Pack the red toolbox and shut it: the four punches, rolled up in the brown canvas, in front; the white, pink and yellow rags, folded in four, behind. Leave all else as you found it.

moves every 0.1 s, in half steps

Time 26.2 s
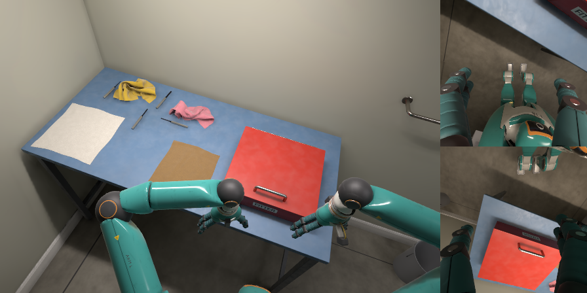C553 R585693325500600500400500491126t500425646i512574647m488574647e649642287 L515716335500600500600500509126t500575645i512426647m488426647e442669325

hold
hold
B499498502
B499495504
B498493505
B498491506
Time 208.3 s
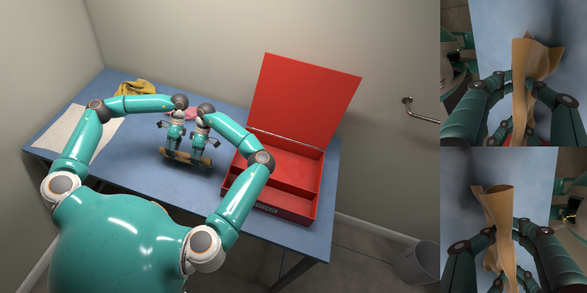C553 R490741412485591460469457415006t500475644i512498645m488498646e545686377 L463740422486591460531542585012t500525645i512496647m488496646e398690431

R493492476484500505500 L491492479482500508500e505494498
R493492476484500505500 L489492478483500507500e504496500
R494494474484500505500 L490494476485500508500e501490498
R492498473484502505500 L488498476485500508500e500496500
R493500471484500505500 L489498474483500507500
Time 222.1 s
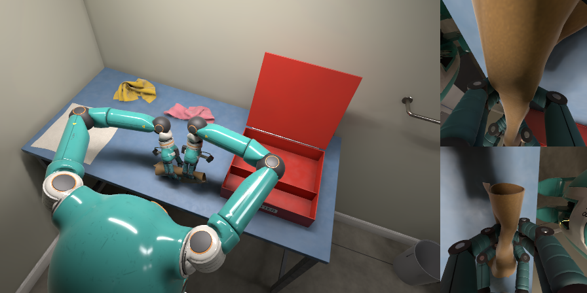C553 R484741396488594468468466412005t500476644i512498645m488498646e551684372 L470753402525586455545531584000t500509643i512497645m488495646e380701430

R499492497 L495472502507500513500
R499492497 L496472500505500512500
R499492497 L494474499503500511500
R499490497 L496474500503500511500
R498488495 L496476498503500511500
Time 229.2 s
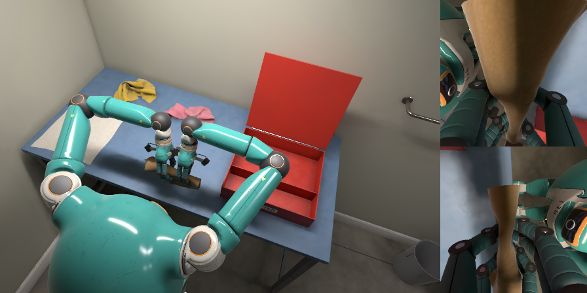C553 R479728384488594468468465412005t500476644i512497645m488498646e553676369 L463735391508591460539534585000t500509643i512498645m488495646e385685430

hold
hold
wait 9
B500499500
B500496500
B500493500
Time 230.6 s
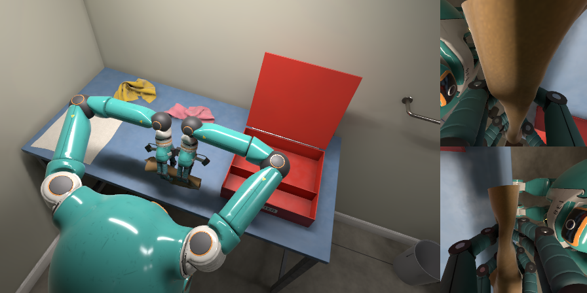C553 R480728384488594468468465412005t500476644i512497645m488498646e553676369 L464735390509591460539534585000t500509643i512498645m488495646e386685430

B500489500
B500486500
B500483501
B500480501
B500476500
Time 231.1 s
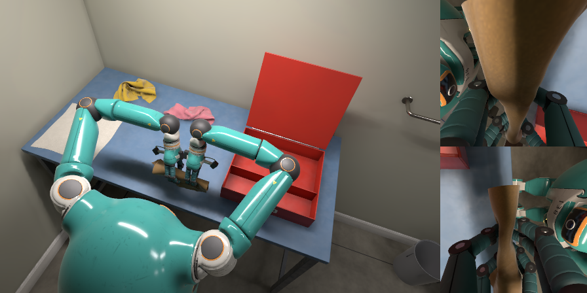C553 R488728381488594468468465412004t500476644i512497645m488498646e561676366 L472735387509591460539534586000t500509643i512498645m488495646e393685427

B500473500
B500471501
B500470501
B500468500
B500466500
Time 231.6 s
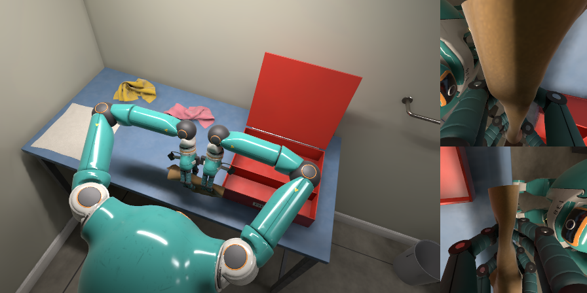C553 R504728375488594468468465412004t500476644i512497645m488498646e576676361 L488735382509591460539534586000t500509643i512498645m488495646e408685422

B500464501
B500463501
B500462501
R500500500 B501461501
B501460501
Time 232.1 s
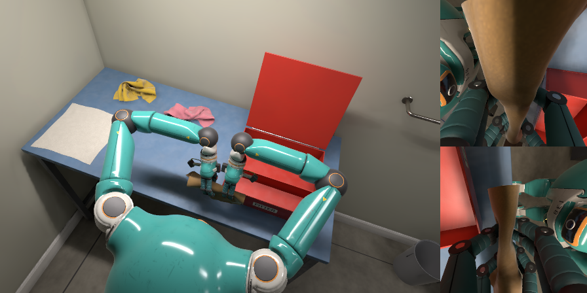C553 R523728368488594468468466412004t500476644i512497645m488498646e595676354 L507735375509591460539534586000t500509643i512498645m488495646e427685415

B500461500
B500461500
B500462501
B500463501
B500465501
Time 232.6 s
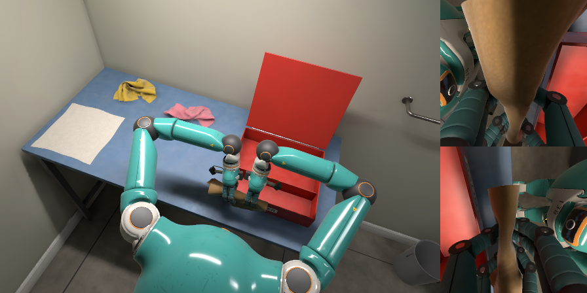C553 R543728361488594468468465412004t500476644i512497645m488498646e614676347 L527735368509591460539534586000t500509643i512498645m488495646e447684407

B500466501
B500467501
B500469500
B500472500
B500475500
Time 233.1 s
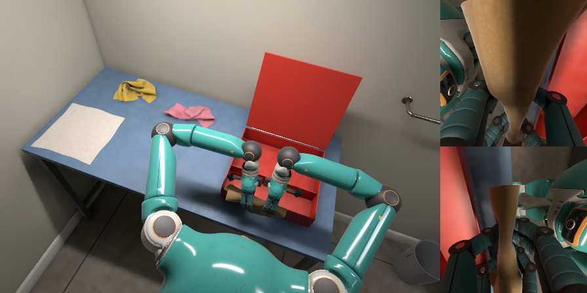C553 R559728356488594468469465412004t500476644i512497645m488498646e630676342 L542735362509591460538534586000t500509643i512498645m488495646e463685401

B500477501
B500480501
B500483500
B500486500
B500490500
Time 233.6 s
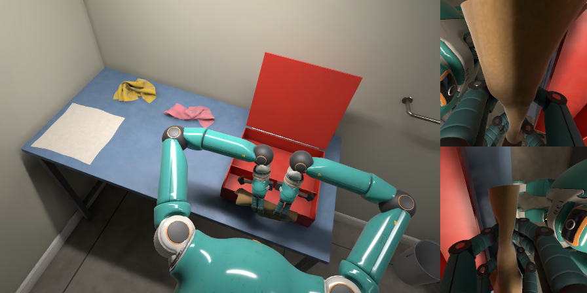C553 R567728352488594468469465411004t500476644i512497645m488498646e640676338 L551735359509591460538534586000t500509643i512498645m488495646e472684398

B500493500
hold
hold
hold
R500498500
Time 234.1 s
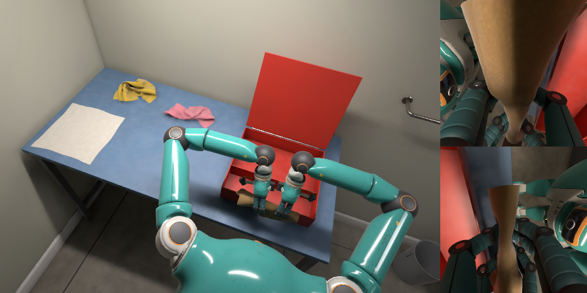C553 R568728352488594467469465412004t500476644i512497645m488498646e642676338 L552735359509591460538534586000t500509643i512498645m488495646e474684397

R500498500
hold
hold
hold
hold
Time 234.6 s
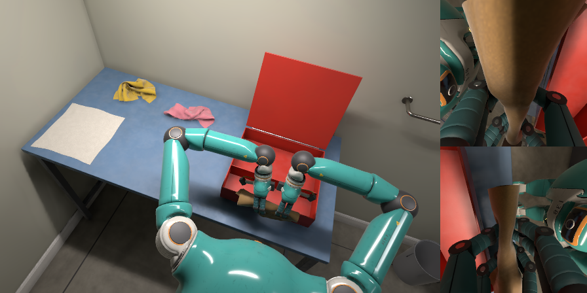C553 R568727352488594467469465412004t500476644i512497645m488498646e642676338 L552735359509591460538534586000t500509643i512498645m488495646e474685397

hold
hold
hold
hold
hold
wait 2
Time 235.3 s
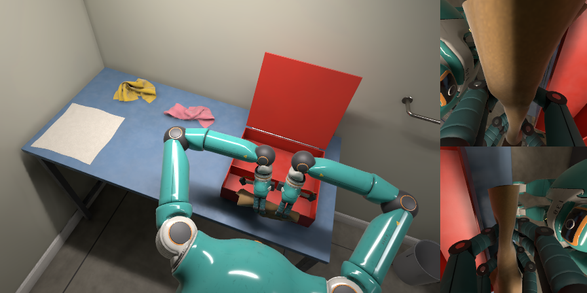C553 R568727352488594467469465412004t500476644i512497645m488498646e642676338 L552735359509591460538534586000t500509643i512498645m488495646e474685397

hold
hold
hold
hold
hold
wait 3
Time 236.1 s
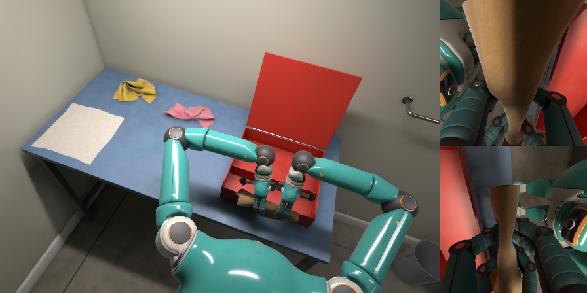C553 R568727352488594467469465412004t500476644i512497645m488498646e642676338 L552735359509591460538534586000t500509643i512498645m488495646e474685397

hold
hold
hold
hold
hold
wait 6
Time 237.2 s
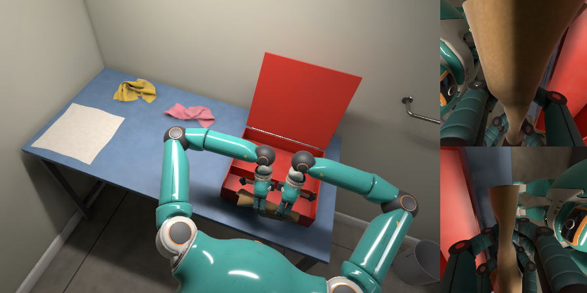C553 R568727352488594467469465412004t500476644i512497645m488498646e642676338 L552735359509591460538534586000t500509643i512498645m488495646e474685397

hold
hold
hold
hold
hold
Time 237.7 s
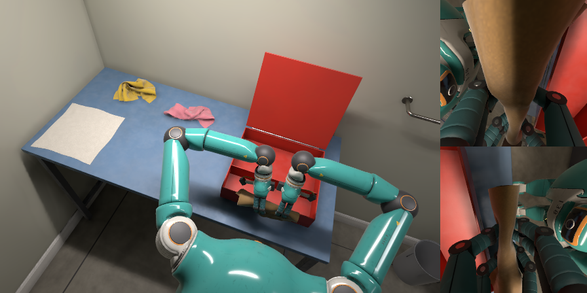C553 R568727352488594467469465412004t500476644i512497645m488498646e642676338 L552735359509591460538534586000t500509643i512498645m488495646e474685397

hold
hold
hold
hold
hold
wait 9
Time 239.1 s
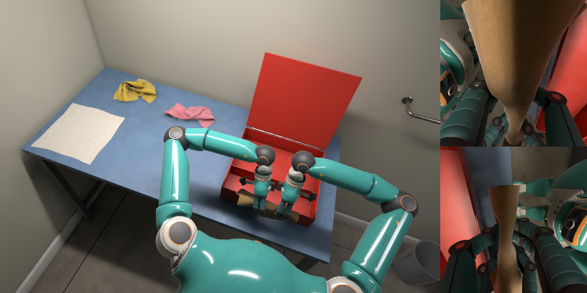C553 R568727352488594467469465412004t500476644i512497645m488498646e642676338 L552735359509591460538534586000t500509643i512498645m488495646e474685397

hold
hold
hold
hold
hold
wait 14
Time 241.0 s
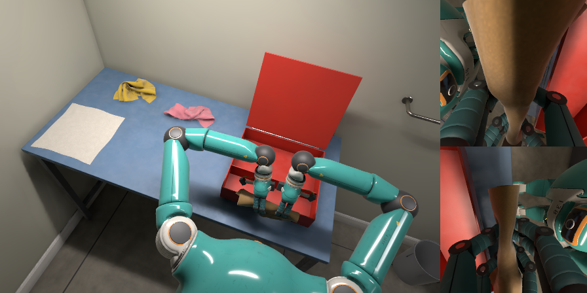C553 R568727352488594467469465412004t500476644i512497645m488498646e642676338 L552735359509591460538534586000t500509643i512498645m488495646e474685397

hold
hold
hold
hold
hold
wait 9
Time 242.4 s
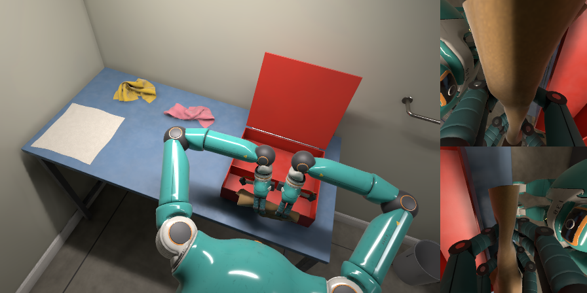C553 R568727352488594467469465412004t500476644i512497645m488498646e642676338 L552735359509591460538534586000t500509643i512498645m488495646e474685397

hold
hold
hold
hold
hold
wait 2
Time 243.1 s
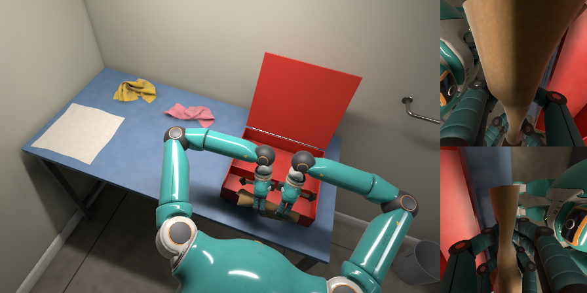C553 R568727352488594467469465412004t500476644i512497645m488498646e642676338 L552735359509591460538534586000t500509643i512498645m488495646e474685397

R503500506496500503500 L502498505496502503500
R505500512492502502500 L505498512492506502500
R507500517489502503500 L506498514489506503500
R507498517486500504500 L505496516488504505500
R506498519486500504500 L505496516488502505500
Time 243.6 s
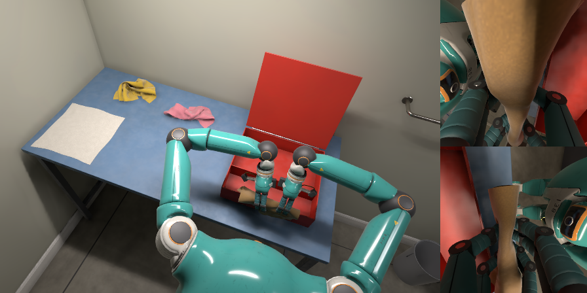C553 R570727355485591460469458415004t500476644i512497645m488498646e641679339 L553735361505588453540541582000t500509643i512498645m488495646e476687398

R508500520486500504500 L507496517488502505500
R508500520486500504500 L507496517486504504500
R509500521486500504500 L507498517486504504500
R507500522488500505500 L506498519488502505500
R507500522488500505500 L506496519488502505500
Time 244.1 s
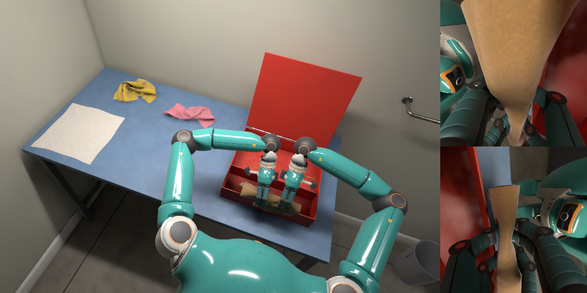C553 R571727361481584450472446421004t500476644i512497645m488498645e639682342 L555734366499582442540553575000t500509643i512498645m488496646e480690398

R508498523489500503500 L506496519489504503500
R508500523489500503500 L508498520489504503500
R507502524487500502500 L509500521491502504500
R509506525487500502500 L508502523491502504500
R508508527489500503500e483504511 L508506523491504504500
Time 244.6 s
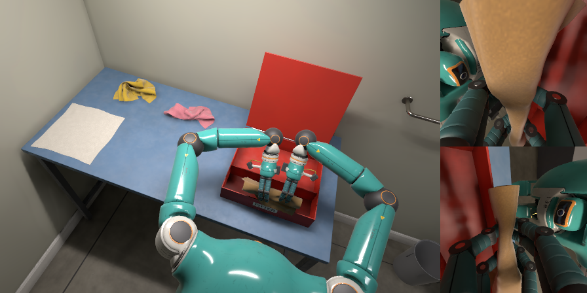C553 R574727367478577440474436427004t500476644i512497645m488498645e635686345 L557734371495575434540562568000t500509643i512498645m488496646e486693398

R509512525491500504500e479494514 L508510523491504504500
R508512523492500502500e480494512 L508510520492502502500
R507514517493500501500e484498509 L507510517493502501500
R503516511e487498507 L504514509
R502516505e494498503 L503514504
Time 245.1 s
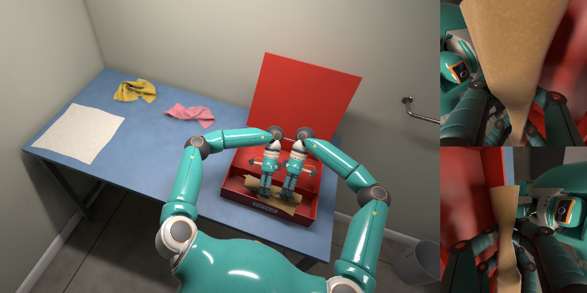C553 R576731372477572435475431432004t500476644i512497645m488498645e630685348 L558738376492570429539568562000t500509643i512498645m488496646e491697398

R499520502502500501500 L502516501503500499500
R498526499503500499500 L500524500504500500500
R498526499505500498500 L500524500505500498500
R499526497505500498500 L501524498506498497500
R499526497506500497500 L501524498506498497500
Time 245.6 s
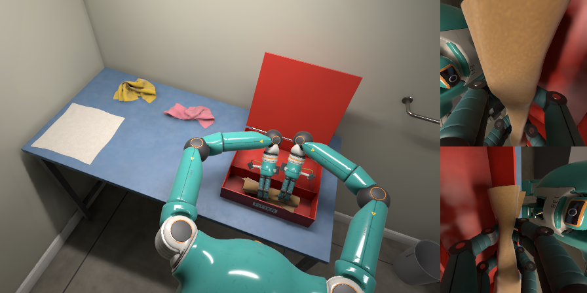C553 R576737372477574437475433430004t500476644i512497645m488498645e631687348 L558744376493572431540565565000t500509643i512498645m488496646e490700398

R498526499508500498500 L500524500508498498500
R498524499508500498500 L502522501508498498500
R498524499508500498500 L502522501509498496500
R499522497511500497500 L502520501512498495500
R497520496514500496500 L502518501514498496500
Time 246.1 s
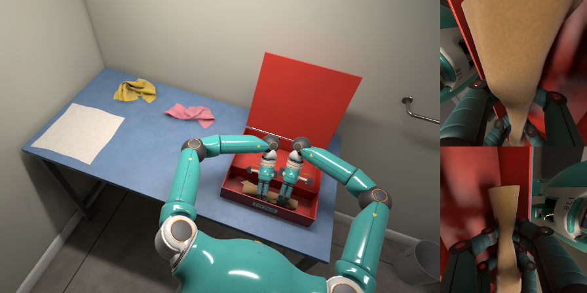C553 R576744372479580443473439425004t500476644i512497645m488498645e633688346 L558751376497578437540559570000t500509643i512498645m488496646e487701398

R498518499514500494500 L502516501514498496500
R498516499514500496500 L502514501514496494500
R496512498514500496500e508486493 L503510504514496494500
R498508499516500495500 L503506504514496494500
R501506503517500493500 L505504507514496494500
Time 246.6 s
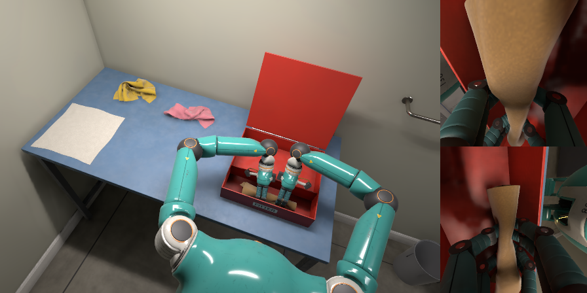C553 R576748372483587455470452418004t500476644i512497645m488498645e636685344 L559756377502585447540548578000t500509643i512498645m488496646e484701398

R501504507517500493500e508498493 L507502513517496493500
R502504513517500493500 L507500517519496494500
R504504514517500493500 L507498517519494494500
R505504512519500494500 L508500518518494492500
R503502511519500494500 L508498518518496492500
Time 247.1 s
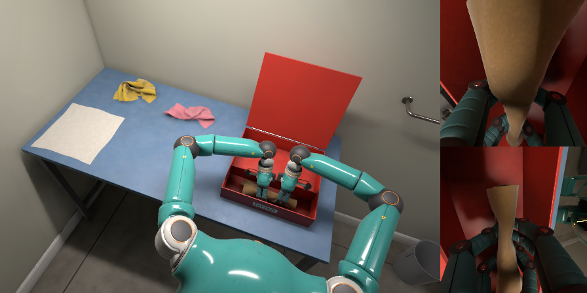C553 R577749375489595470468468411004t500476644i512497645m488498645e638683343 L561757382509592462539532586000t500509643i512498645m488496646e481698398

R502502510519500494500 L506498514519496494500
R502502508520500492500 L506498514519494494500
R501502507518500492500 L505496512518494492500
R501502507517500493500 L505496512518496492500
R500502504519500494500 L505498512520496492500
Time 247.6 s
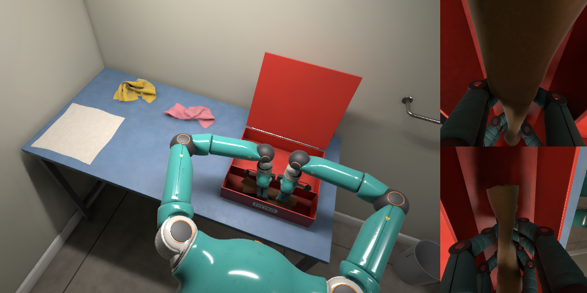C553 R578750378495599487466486407004t500476644i512497645m488498646e639680341 L562757385516596479537514592000t500509643i512498645m488495646e478695398

R502502505519500494500 L505498512519494494500
R502504505517500493500 L506498514517494493500i500509496m500511495
R501504507517500493500 L505498516517494493500e494486499
R501504507517500493500 L505498516517494493500t500491495e496486500
R502504505517500493500 L507498517517496493500e496490500
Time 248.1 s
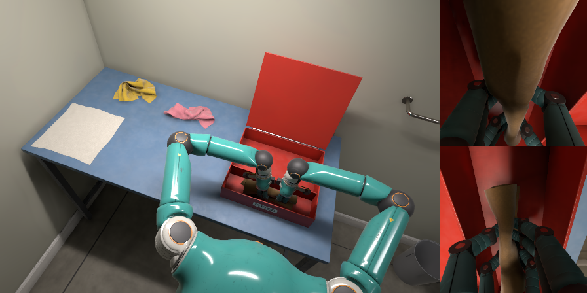C553 R578750379501600504466504406004t500476644i512496645m488499646e640678339 L563757387522597496533496594000t500508643i512497645m488495646e476692398

R502504505514500494500 L506498519514496494500e496494500
R499502506514500496500 L506498519512496495500e498494499
R500504504 L505498516508496498500e496496500
R500502504503502499500 L505498516504498497500e503498499
hold
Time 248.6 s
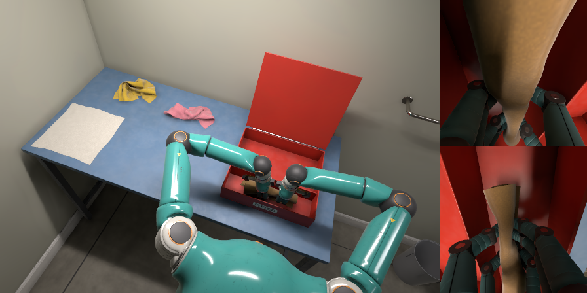C553 R579751380504599513466514407004t500476644i512496645m488499646e641677339 L563757388526596506531486594000t500507643i512497645m488495646e475691398

hold
hold
R501504503 L504500514t500491496
R499506502 L503498511497500501500t500497498i500502499m500505497
R499510502497500501500 L501498507t500509501i500489501m500492499
R499510502 L500496504t500517502i500480502m500483500
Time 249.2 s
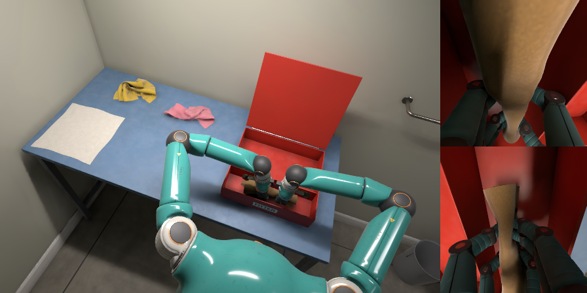C553 R578751380504599513466514407004t500476644i512496645m488499646e641677339 L563757388526596506531486594000t500508643i512496645m488491647e475690398

R499510502497500501500 L501494503496500500500t500519502i500479502m500484500
R500510500 L500492504t500518502i500479503m500487500
R500510500 L499494506496500503500t500516501i500483502m500495500
R500510500497500501500 L499496506t500514500i500487501m500499500
R500508500 L500496504496500503500t500512499i500490501
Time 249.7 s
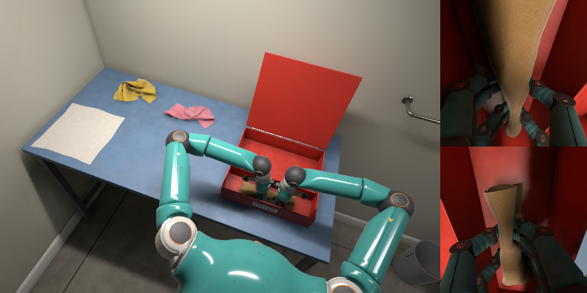C553 R578754379504599511467512406002t500478644i512495644m488499646e641679339 L563756386526597504532488594031t500524646i512475646m488476647e475690398

R500508500497502501500 L498496504i500492501
R500506500 L498494504
R500504500498500499500 L498494504
Li500492500
Lt500498500i500502499m500503499
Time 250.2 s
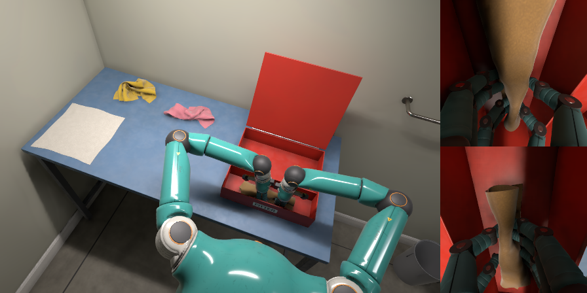C553 R578755379503599510466510406002t500478644i512495644m488499646e640680340 L563755386526597504532488594037t500529645i512473647m488476647e475689398

Lt500490498i500508498m500508498
Lt500484496i500513497m500512497
L498504499
L498502499497500501500t500488497i500510497m500508498
Lt500495500i500505499m500503500
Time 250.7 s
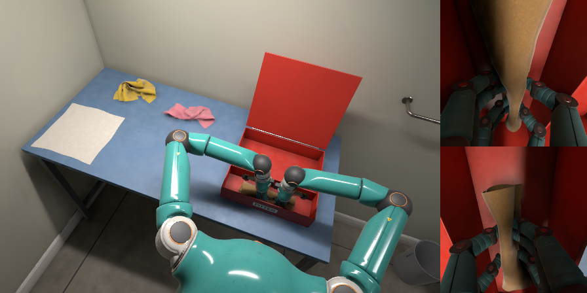C553 R578755379504599510466510406003t500478644i512496645m488499646e640680340 L563755386525597503532489594025t500523644i512479646m488482645e475690398

Lt500500501i500502500m500500501
hold
Lt500498500m500501500
L500502500
R501502503t500507498i500497497m500493496
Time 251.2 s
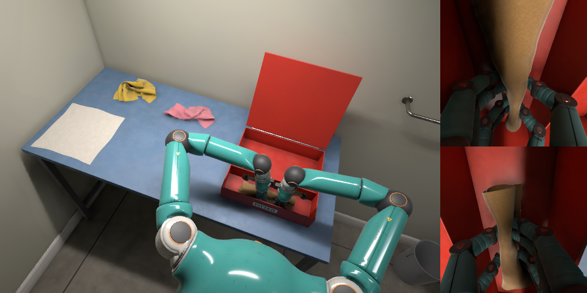C553 R578755379504599510466510406003t500478644i512496645m488499646e640680340 L562755386525597502532489594027t500525645i512479646m488482646e475690398

R501500503497500501500t500503500i500508501m500505499 L498500499497502501500t500498500
Rt500499501i500523502m500519500 L499498497495502502500i500501500
Rt500496502i500524502m500524501 Lt500498499
Ri500521501m500521501 L502498501500500500500
R500498500m500511500
